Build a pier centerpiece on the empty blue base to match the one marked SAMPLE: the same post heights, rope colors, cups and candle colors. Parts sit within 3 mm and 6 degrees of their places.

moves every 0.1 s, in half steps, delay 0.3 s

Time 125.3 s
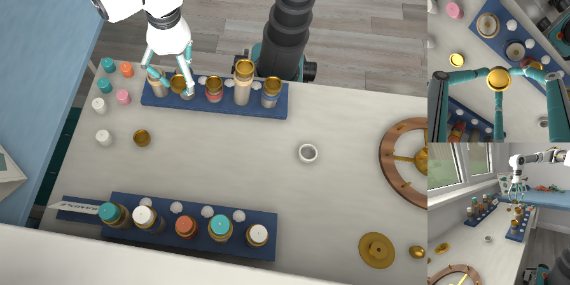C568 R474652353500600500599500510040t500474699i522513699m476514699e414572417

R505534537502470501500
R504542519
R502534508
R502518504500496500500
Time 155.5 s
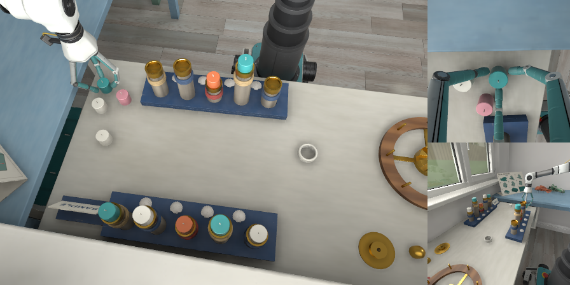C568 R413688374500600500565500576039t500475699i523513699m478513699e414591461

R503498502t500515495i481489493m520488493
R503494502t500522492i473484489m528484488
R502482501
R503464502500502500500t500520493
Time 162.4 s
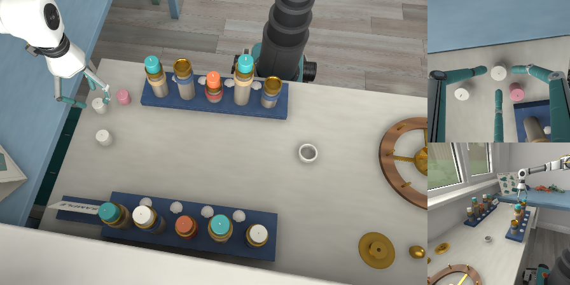C568 R411678357500600500573500568051t500468700i528516699m472516699e411585445

R502556501
R502540501t500509500i492495500m508495500
Rt500505500i491494500m508495500
Rt500505500i497498500m504498500
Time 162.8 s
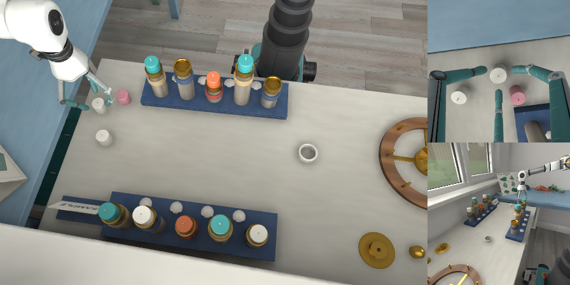C568 R411684358500600500573500569049t500469700i527516699m473516699e411585443

Rt500501500m501500500
Rt500509498i490495497m510494497
Rt500517494i479488492m520488492
R503488502t500522492i472484489m528484489
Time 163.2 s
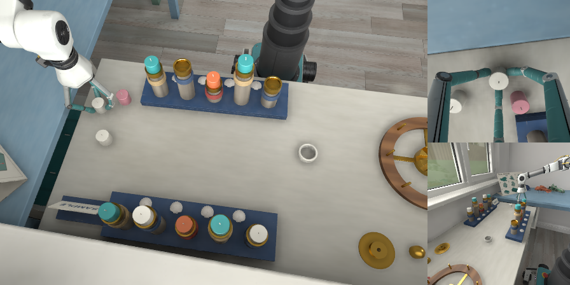C568 R411689358500600500572500569033t500477700i521512699m480512700e411586442

R503474502500502500500m527484489
R506446502498504499500
R511412502500510500500t500519494
R521382504500514500500
R539364506500516500500
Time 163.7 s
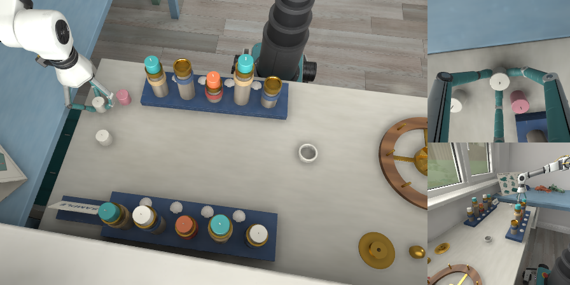C568 R411688358500600500572500569029t500481698i519511699m482511699e411586442

R557362511500516500500
R577370514500516500500
R597386515503516499500
R615402517503518499500
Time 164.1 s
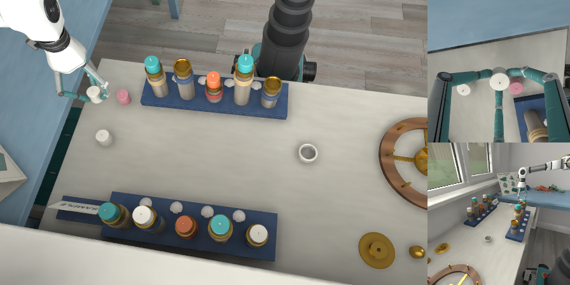C568 R414672358500600499577501564029t500481698i519511699m481511699e411585446

R628418518503518499500
R637432519501518498500i472484489m528484489
R644444521500516500500
R645452522501516498500
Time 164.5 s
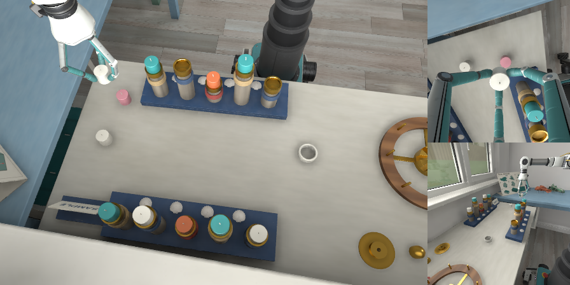C568 R428653360500600499582501557029t500481698i519511699m481511699e412583447

R648464521501516498500
R646480520501516498500
R627504520501516498500
R595530515501514498500e501486453
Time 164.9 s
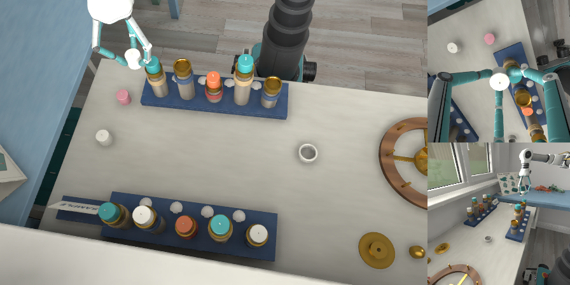C568 R450643363499600499588501548029t500481698i519512699m482511699e411582441

R559542512501510498500e502490478
R529540507
R514528504t500518494i472485489m528485488
hold
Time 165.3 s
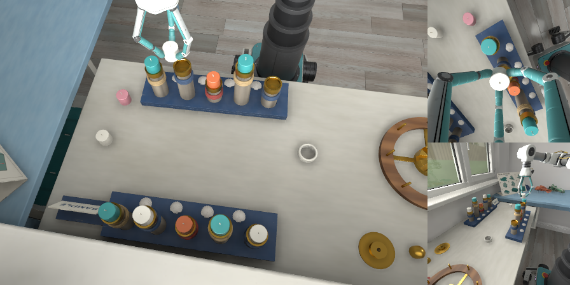C568 R471642366499600500591501540029t500481698i519512699m482511699e412579430

hold
R502500501
hold
hold
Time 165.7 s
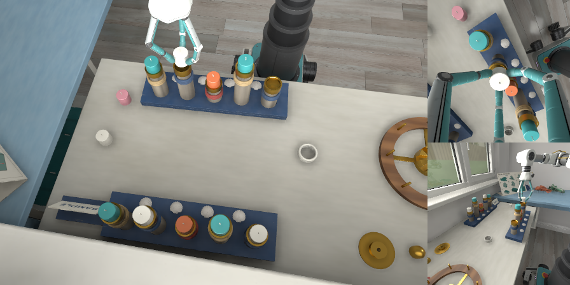C568 R475648366500600500592500538029t500481698i519512699m482511699e412579428

R502500501
R501504498
R499508497
R499510497
R500512500
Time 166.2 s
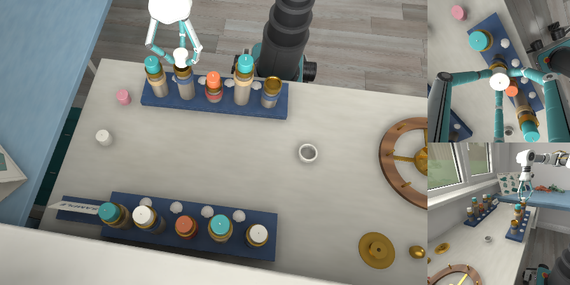C568 R475648366500600500592500538029t500481698i519512699m482511699e412579428

R502512501
R502512501
R502512501
R502510501
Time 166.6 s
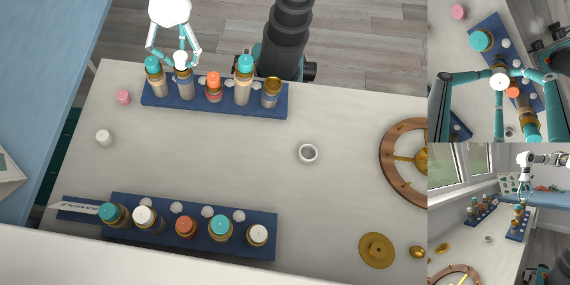C568 R474650366500600500592500538029t500481698i519512699m482511699e412579428

hold
Ri471486488m529486488
R503500502
hold
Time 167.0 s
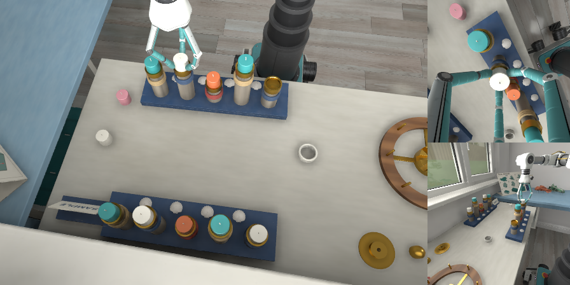C568 R474653366500600500592500538029t500481698i519512699m482511699e412580428

hold
Rt500509497i485493495m515493495
R503500502500498500500t500501500i500500501m500500501
Rt500499500i501500500m499500500
R502500501500500500500t500499500i501501500m499501500
R502498501t500498500i501501500m499501500
R502494501t500498500i502501500m498501500
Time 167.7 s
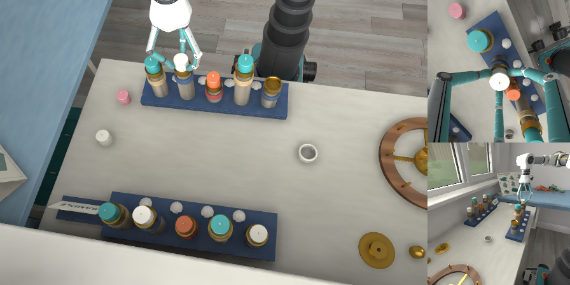C568 R474653366500600500592500539032t500480699i520513699m480512699e412580428

R503482502t500491500i507504500m493504500
R503464502i506503500m494503500
R502434501t500493501m495502500
R497410498
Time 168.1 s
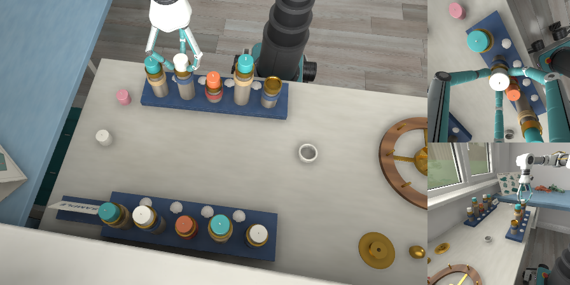C568 R474653366500600500592500539037t500477699i522514699m478514699e412580428

R481414488
R464442479
R436490463
R414530449
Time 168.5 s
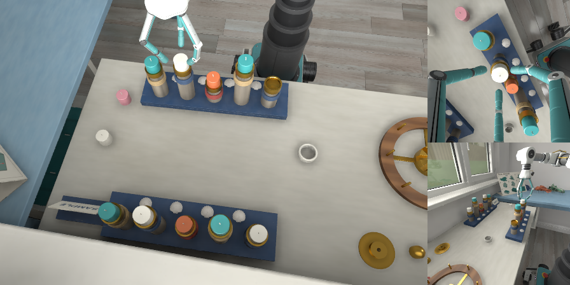C568 R474643365500600500592500539051t500468700i527516699m472516699e412578428

R397556441
R392566438
R391570437
R389572436
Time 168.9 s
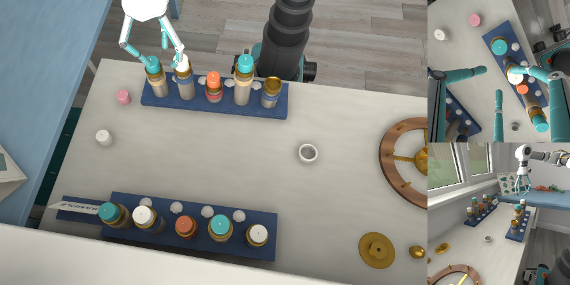C568 R463641359501600500592499539052t500468700i527516699m472516699e412578430

R389572436e500506486
R389572436e501504479
R389570436
R391570437
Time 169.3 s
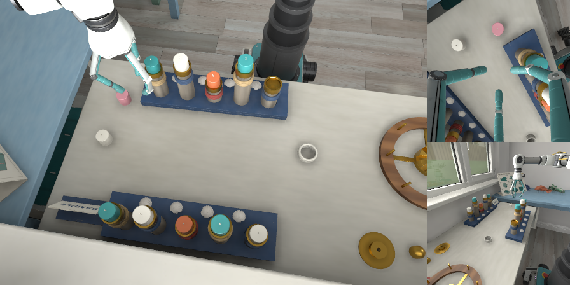C568 R445653348501600501592499539052t500468700i527516699m472516699e411581430

R401578444
R419584453
R448576469
R475558484
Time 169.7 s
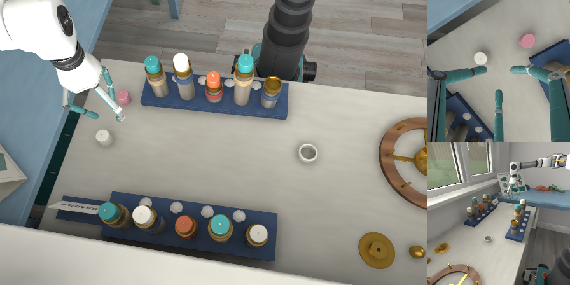C568 R427665337501600501592499539052t500468700i527516699m472516699e412582425

R493532496
R500514500
hold
R503500502499502502500
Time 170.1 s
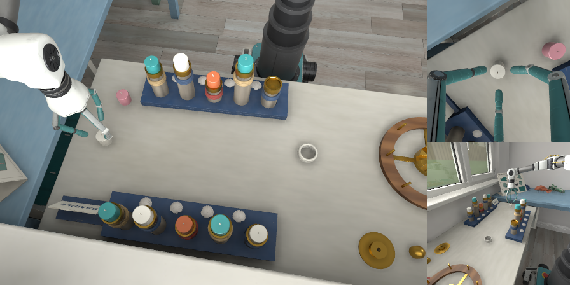C568 R418677332501600501592499539052t500468700i527516699m472516699e413584419

R503498502
hold
hold
R502524501
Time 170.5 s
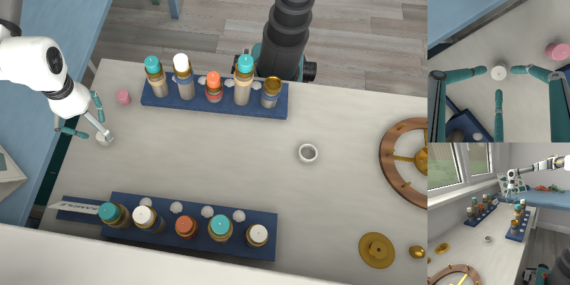C568 R418679332500600500592500538052t500468700i527516699m472516699e413585419

R501550503t500503500i498499500m502499500
R502560504t500505500i497497500m504497500
R501550503t500507500i494496500m506496500
R503530502498498499500t500510500i491494500m510494500
Rt500504499i496498499m505498499
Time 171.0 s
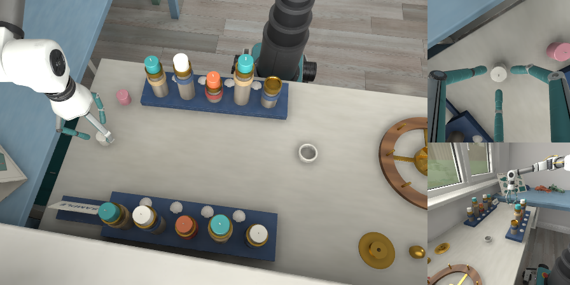C568 R418682332500600500593500538051t500468700i527516699m472516699e413585418

Rt500511497i488493496m513493496
R502498501500500500500t500518494i479488492m521487492
Rt500522493i474485490m526484490
R502492501
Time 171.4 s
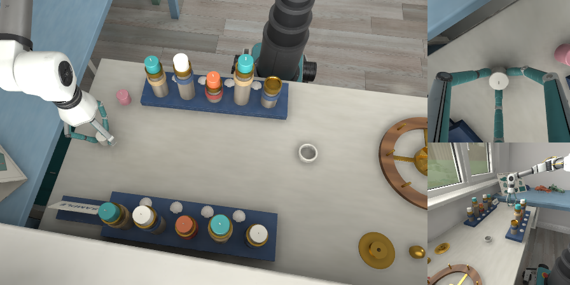C568 R418689332500600500592500539033t500477700i520511699m480512700e413587417

R503480502t500520493
R503462502
R511428505m525484489e497478512
R522398507
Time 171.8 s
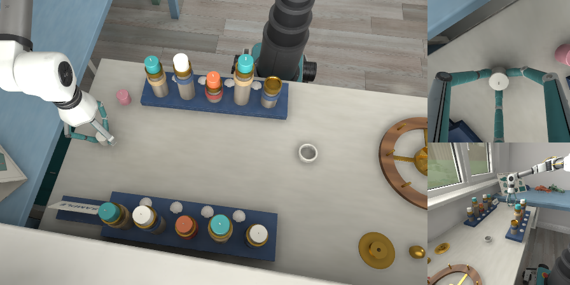C568 R418689332500600500592500539029t500479698i518511698m481511699e413587417

R541374510
R561370515500498500500
R585378519
R603394525
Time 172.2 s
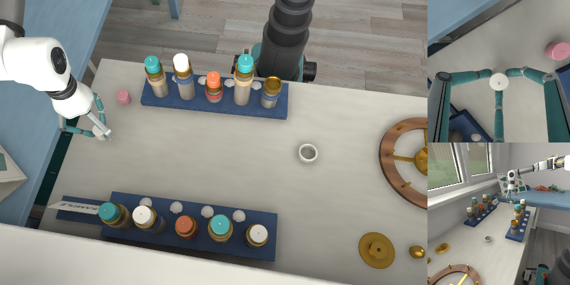C568 R420677333500600500592500538029t500479698i518511698m481511699e413585420

R619412529502498501500
R631428529
R639440532503498499500e503482481
R643446532501498498500e506478473
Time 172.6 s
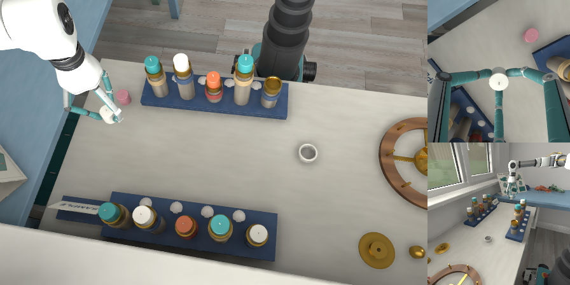C568 R433659335500600499592500539029t500479698i518511698m481511699e412581423

R644452535
R645452533501498498500
R645454533
R645454533503498499500
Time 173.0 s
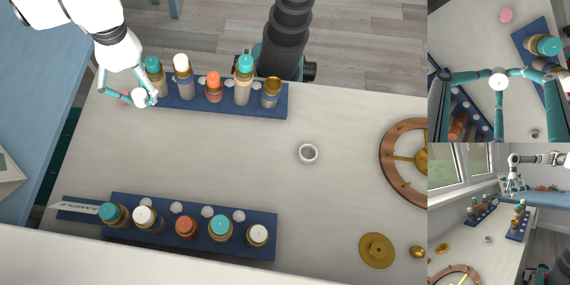C568 R455649340500600499592501540029t500479698i518511698m481511699e413578420

R644454535
R645452533501496498500e533466419
R644452535e539460416
R645454533t500519494m525483489e552452407
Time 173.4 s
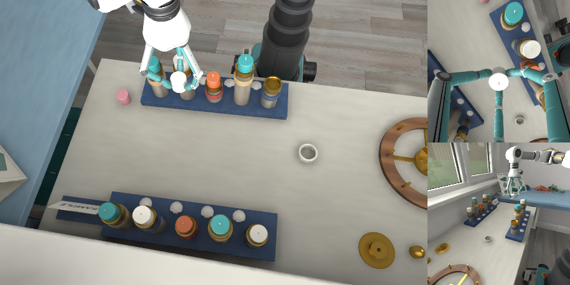C568 R478642346500600500591501541029t500479698i518511698m481511699e416574410

R645462533500498500500
R647472534
R644500535501498498500
R634532531501498498500
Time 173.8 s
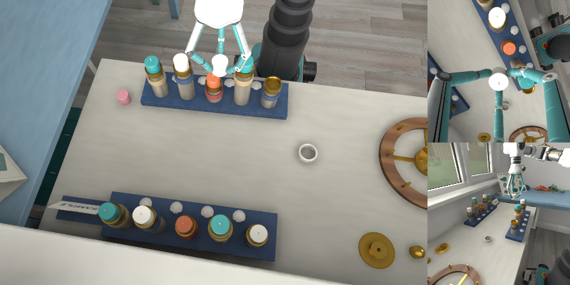C568 R501634351500600500591500542029t500479698i518511698m481511699e423567395

R611572526e569514414
R584602521e557534430
R552614515499498497500
R528608508
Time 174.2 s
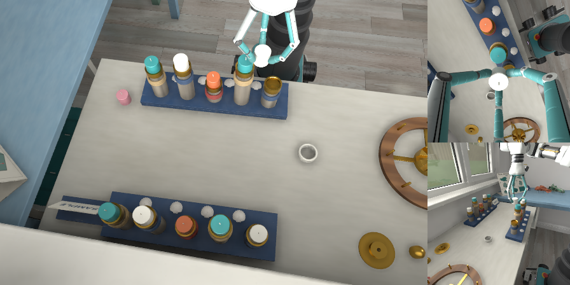C568 R524635356499600500590501543029t500479698i518511698m481511699e436561377

R513582506
R505552503
R503526502
hold
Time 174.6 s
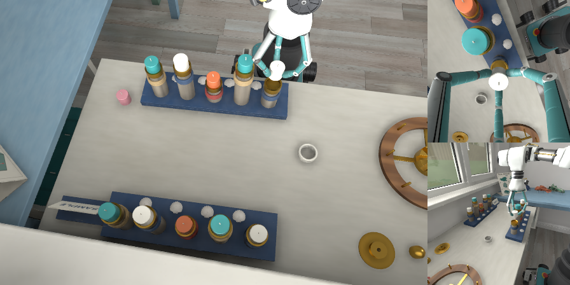C568 R532653358500600500590500544029t500479698i518511698m481511699e445567366

hold
hold
hold
R502500501
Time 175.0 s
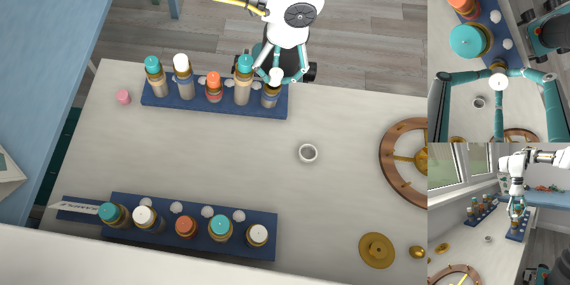C568 R533658358501600500590500544029t500479698i518511698m481511699e445571365

R502504501
R501508503
R501510503
R502512501
R502512501
R502514501
